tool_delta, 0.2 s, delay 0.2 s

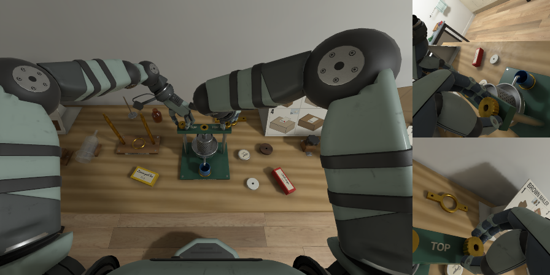R 74 478 408, 1 100 0, 55 0 83, 26, tips 12 18 105, 20 57 105, 5 56 105, -8 36 48. L -86 478 404, 1 100 0, -94 1 35, 26, tips 14 -19 104, 20 -57 106, 5 -58 105, -8 -35 48. Base. Head 0 54. Camera 694, 0 81 58, 100 0 0

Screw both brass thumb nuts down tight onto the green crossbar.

R500499500501500398515t501492500i500509500m500510500r500499504 L499500500499500398514t500508500i500489499m500492500r500500503 B500500500 E500499
